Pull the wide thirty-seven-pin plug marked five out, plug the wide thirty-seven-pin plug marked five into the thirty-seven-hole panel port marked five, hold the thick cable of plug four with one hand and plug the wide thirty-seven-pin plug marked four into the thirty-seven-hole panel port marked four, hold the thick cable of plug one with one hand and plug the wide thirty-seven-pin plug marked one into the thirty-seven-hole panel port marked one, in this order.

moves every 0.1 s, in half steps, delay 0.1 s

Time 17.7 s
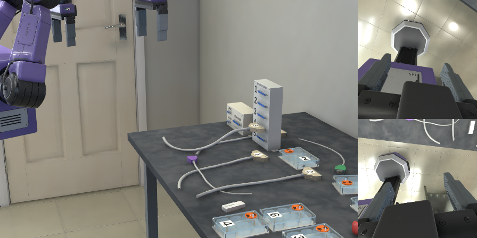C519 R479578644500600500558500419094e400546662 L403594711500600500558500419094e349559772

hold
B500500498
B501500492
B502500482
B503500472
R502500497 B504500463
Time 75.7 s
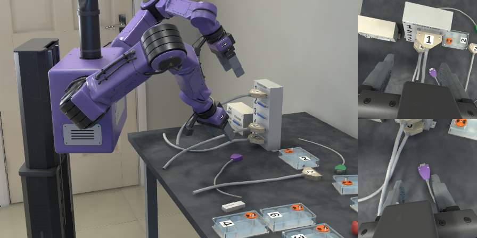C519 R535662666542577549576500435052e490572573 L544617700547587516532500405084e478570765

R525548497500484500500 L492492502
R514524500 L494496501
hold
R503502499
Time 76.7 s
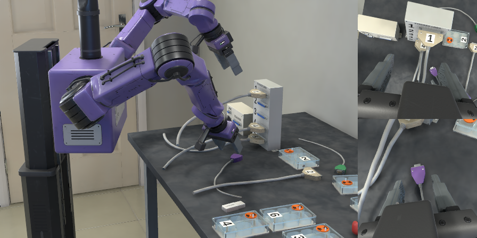C519 R540671666537577552581500442052e495578576 L542615700547587516532500405084e477570765

R522544528500498500500
R519538526
R514528519
R509518513
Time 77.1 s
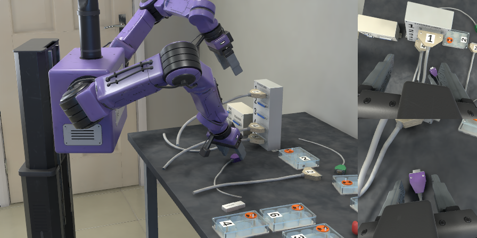C519 R543678671537577552582500442052e500584580 L543616700547587516532500405084e477570765

hold
hold
hold
R500500500500500500460
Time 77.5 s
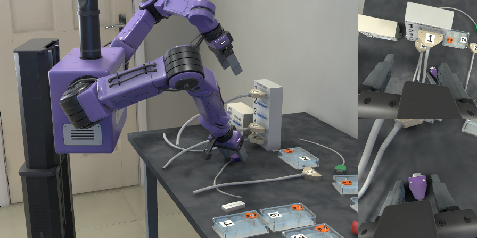C519 R544681672537577552582500442052e501586582 L543615700547587516532500405084e477570765

R500500500500500500460
R500500500500500500460
R500500500500500500490
R500500500500500500490
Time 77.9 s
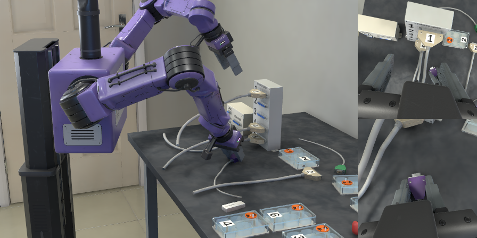C519 R544681672537577552582500442031e501586582 L542615700547587516532500405084e477570765

R500500500500500500490
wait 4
R496496500500498500500
R489492498500494500500e498500492
R472488499501486498500e493488488
R453488499501476498500e488476492
R435492499500466500500e482462503
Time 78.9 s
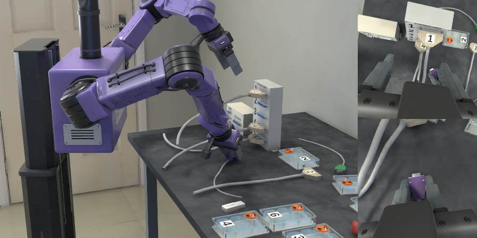C519 R542679672535577554584500446031e501586581 L543615700547587516532500405084e477570765

R423494498500458500500
R416498494499454502500
R413500492500452500500
R414502486499454502500
